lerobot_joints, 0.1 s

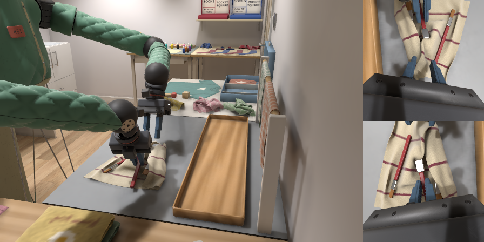R joints 81 67 -106 115 -85 48 -53, 647 -298 41, 5 46 -89, 100 4 7, 11. L joints 69 22 -87 104 -104 65 -33, 663 -170 73, -4 -42 -90, -92 36 -13, 35. Torso joints 716. Base. Camera 875 -1063 494, -11 92 -38, 99 12 -1
{"right_j1.pos": 81.0, "right_j2.pos": 67.2, "right_j3.pos": -106.3, "right_j4.pos": 115.0, "right_j5.pos": -85.1, "right_j6.pos": 47.7, "right_j7.pos": -52.6, "right_grip.pos": 10, "left_j1.pos": 69.1, "left_j2.pos": 21.9, "left_j3.pos": -87.2, "left_j4.pos": 103.6, "left_j5.pos": -103.8, "left_j6.pos": 64.9, "left_j7.pos": -33.0, "left_grip.pos": 32, "t1.pos": 716.0, "forward.pos": 0.0, "left.pos": 0.0, "turn_left.pos": 0.0}

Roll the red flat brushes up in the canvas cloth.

{"right_j1.pos": 81.0, "right_j2.pos": 67.2, "right_j3.pos": -106.3, "right_j4.pos": 115.1, "right_j5.pos": -85.1, "right_j6.pos": 47.7, "right_j7.pos": -52.6, "right_grip.pos": 1, "left_j1.pos": 69.2, "left_j2.pos": 21.3, "left_j3.pos": -87.6, "left_j4.pos": 102.9, "left_j5.pos": -103.7, "left_j6.pos": 64.5, "left_j7.pos": -36.9, "left_grip.pos": 32, "t1.pos": 715.9, "forward.pos": 0.0, "left.pos": 0.0, "turn_left.pos": 0.0}
